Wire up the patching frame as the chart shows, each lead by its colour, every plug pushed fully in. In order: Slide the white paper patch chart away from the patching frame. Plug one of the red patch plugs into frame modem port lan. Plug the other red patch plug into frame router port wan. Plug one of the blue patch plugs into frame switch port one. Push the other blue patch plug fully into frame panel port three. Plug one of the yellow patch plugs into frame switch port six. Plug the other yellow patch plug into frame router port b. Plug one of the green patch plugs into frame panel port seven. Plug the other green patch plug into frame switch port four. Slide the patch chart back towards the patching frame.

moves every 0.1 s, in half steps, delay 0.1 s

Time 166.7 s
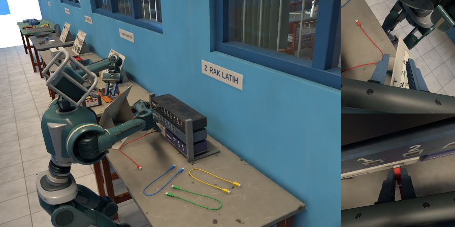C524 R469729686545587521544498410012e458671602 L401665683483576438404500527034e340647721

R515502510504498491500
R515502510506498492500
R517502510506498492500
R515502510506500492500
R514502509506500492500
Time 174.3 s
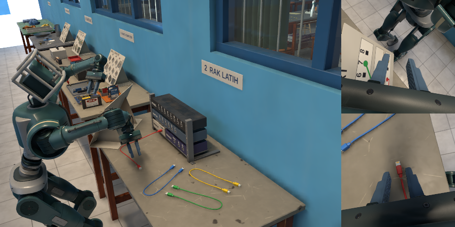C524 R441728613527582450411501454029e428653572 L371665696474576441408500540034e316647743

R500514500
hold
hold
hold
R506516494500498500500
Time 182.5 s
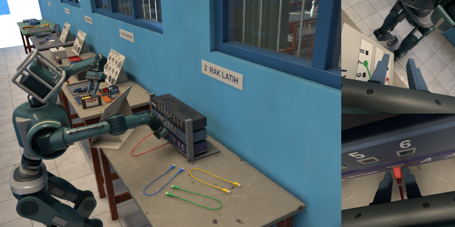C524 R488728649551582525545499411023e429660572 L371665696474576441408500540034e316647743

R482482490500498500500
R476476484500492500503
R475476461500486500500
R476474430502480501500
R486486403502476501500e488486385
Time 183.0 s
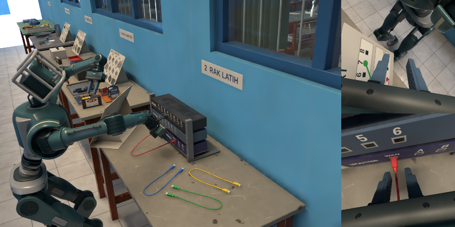C524 R483723643549582529552499414026e429656564 L371665697474576441408500540034e316647743

R501500389502474501500e482500383
R512512382500472500500e475512385
R516516381500472500500
R513522393502474501503
R510534409502476501500
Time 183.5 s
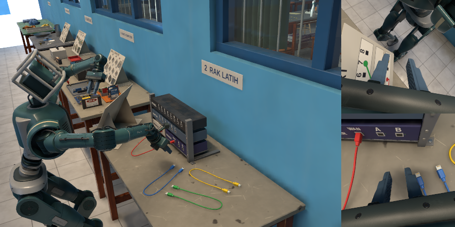C524 R484724613541582540571500429027e423657533 L371665696474576441408500540034e316648743

R508540435500480500500
R503536470500486500500
R500524492500492500500
hold
hold
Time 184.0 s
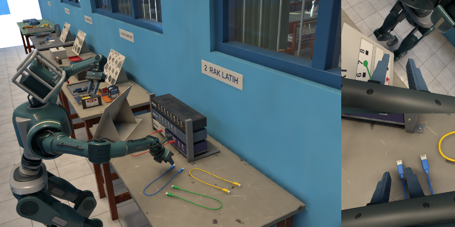C524 R485732602535582546580500440029e419664522 L371665696474576441408500540034e316648743

hold
hold
R508518502
R515534505
R515542507
R508536507500502500500e509506518
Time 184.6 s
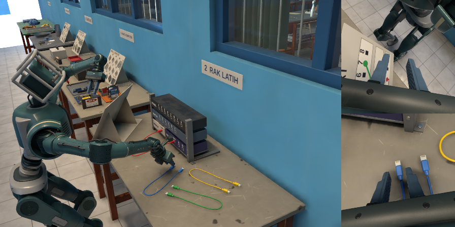C524 R486736602535582546580500440029e420666524 L371665696474576441408500540034e316647743

R503528505
R502514501
R500508500
hold
hold
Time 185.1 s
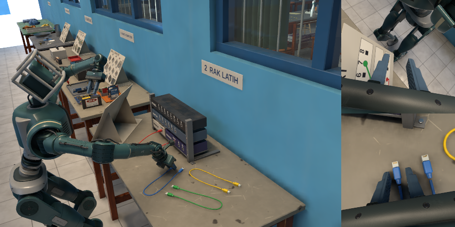C524 R487741603535581546579500439029e422667527 L371665696474576441408500540034e316647743

R500508500499500502471
hold
hold
hold
hold
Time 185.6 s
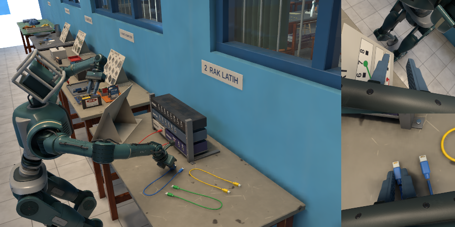C524 R488741603536581546579499439013e422667527 L371665696474576441408500540034e316648743

hold
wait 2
R492490504499500502500
R491468508499504502500
R489430515500508500500
R482402524500510500500
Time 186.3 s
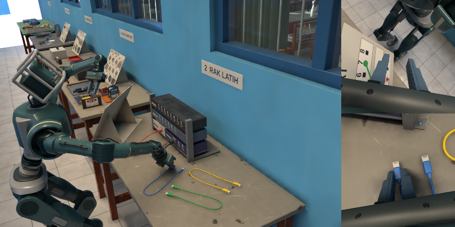C524 R487738604536582545578500438012e421666527 L371665696474576441408500540034e316648743

R477390533500512500500e492444500
R473394540500512500500e494442511
R466400556500512500500
R457416570500512500500
R453436584500512500500
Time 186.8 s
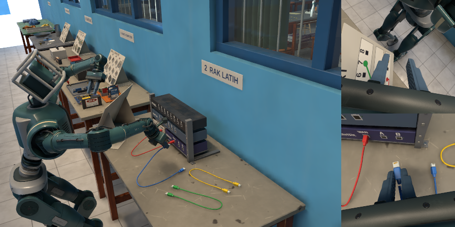C524 R480711614541581541571500430012e420652528 L371665696474576441408500540034e316648743

R451448596500512500500e513452573
R449466601500512500500e513454586
R448478605500512500500e510462595
R449488608502512501500e507472603
R453494609502512501500e501478609
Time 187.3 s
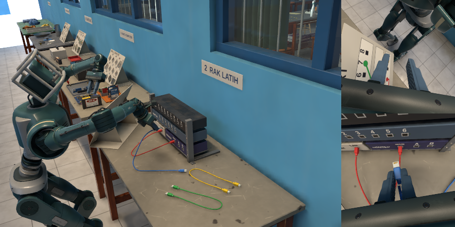C524 R467699639545581536563500422012e423641548 L371665696474576441408500540034e316647743

R455504611500512500500
R460516609500512500500
R470532608501512498500
R484546606503512499500e484532619
R505548596502512501500
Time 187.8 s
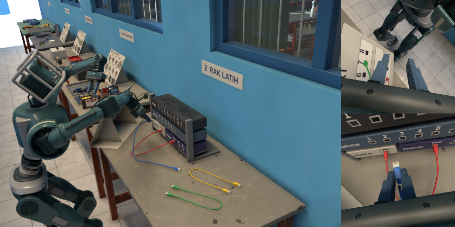C524 R457701668549581531553500415012e422640579 L371665696474576441408500540034e316647743

R524540583500512500500
R533522554501508498500
R531508529501504498500
R524500510503502499500
R513500504
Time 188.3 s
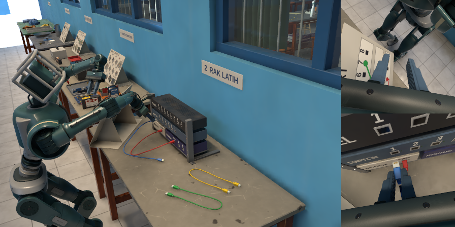C524 R462710687552581527546500411012e418651600 L371665696474576441408500540034e316648743

hold
hold
hold
R502500501498500499500
R504500501499502497500
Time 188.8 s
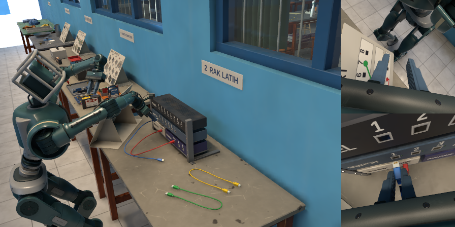C524 R463710687552581527545501411012e418652601 L371665696474576441408500540034e316648743

R505502504499502496500
R507502504
R510504503
R510504503
R509502505
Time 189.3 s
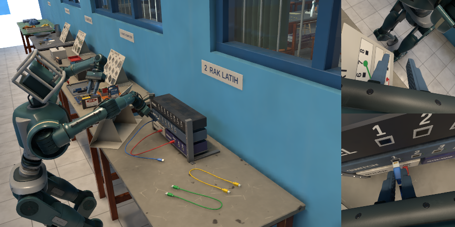C524 R465710688554580526545499411012e417653602 L371665696474576441408500540034e316648743

R509500505
R511500506
R513500506
R515500507
R517500507
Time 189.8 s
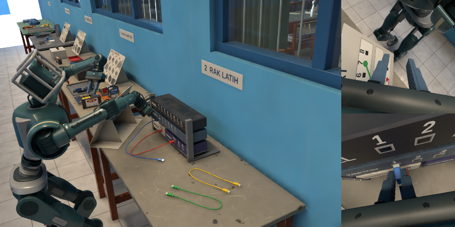C524 R467710689554580526545499411012e417655604 L371665696474576441408500540034e316648743

R520500510
R522500511
R520500510
R524500512
R527500513
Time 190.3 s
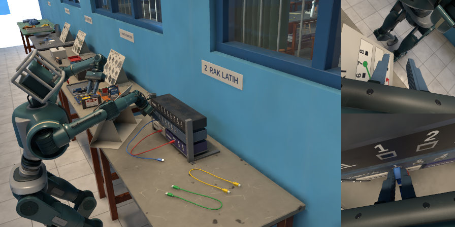C524 R468710690553581525544499410012e415656606 L371665696474576441408500540034e316648743

R504502501503500499500
R504502501503498497500
hold
hold
hold
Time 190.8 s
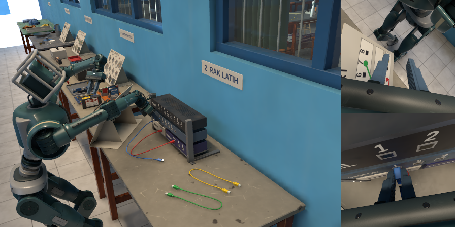C524 R468710690553581525545499411012e416656605 L371665696474576441408500540034e316648743

hold
R502502501500500500500
hold
hold
hold
R500500500
hold
hold
hold
R500500500500500500511
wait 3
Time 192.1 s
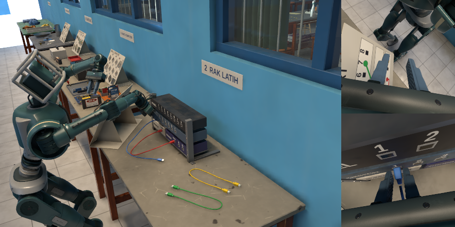C524 R468710690553581525545499411023e416656605 L371665696474576441408500540034e316648743

hold
R495492496501500498500
R487484494503500497500
R481480486504506499500
R478480476506512502500
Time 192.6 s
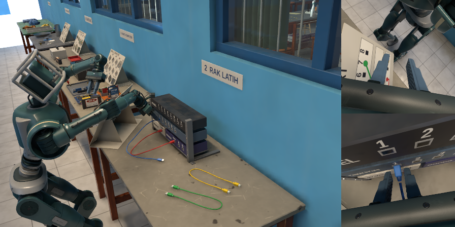C524 R466708689554580526545499410023e417654603 L371665696474576441408500540034e316648743

R474484448509522505500
R477492419511530506503
R490510398513534506500e523464419
R504528392513534506500e523478419
R513538393513534504500e521492419
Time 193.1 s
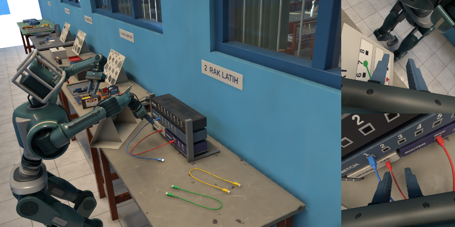C524 R462707670557580521522510403026e421645589 L371665696474576441408500540034e316648743

R515540392513534504500e519500420
R513538393514534502500e516504421
R513536393514534502503e513506420
R513538393515534500500e509512423
R514540395515534500500e507520425
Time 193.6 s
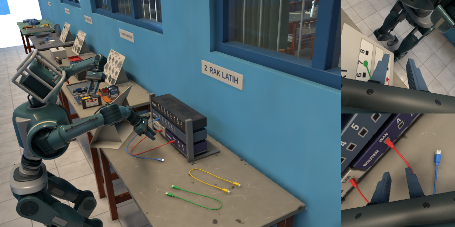C524 R465717642560578514492524403029e426645567 L371665696474576441408500540034e316648743

R512548409513534498500e507526439
R510554430513530498500e508542454
R507546458509524499500e510550469
R504534480506516500500
R502516494503508499500
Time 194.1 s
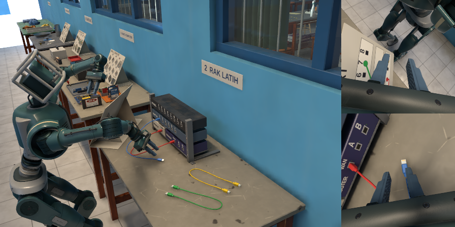C524 R467729623564576507468535412029e428654552 L371665696474576441408500540034e316648743

R500504500
hold
hold
R514518502492500504500
R526534504488500505500
